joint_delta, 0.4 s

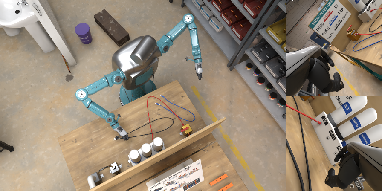R joints 56 103 -63 123 34 -26 48, 487 -467 80, 32 -20 -93, 94 21 28, 14, tips 17 26 107, 17 67 108, 6 43 74. L joints 39 110 -30 132 80 -19 17, 478 339 179, 36 -5 -93, -81 47 -34, 14, tips 18 -27 106, 17 -67 108, 6 -43 74. Torso joints 201. Base. Camera 909 -511 1897, -32 20 -93, 60 80 -3

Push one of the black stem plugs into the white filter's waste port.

R552514433548394360700501t500500500i500500500m500500500 L500500500500499500501500t500500501i500501500m500500499 B500500500
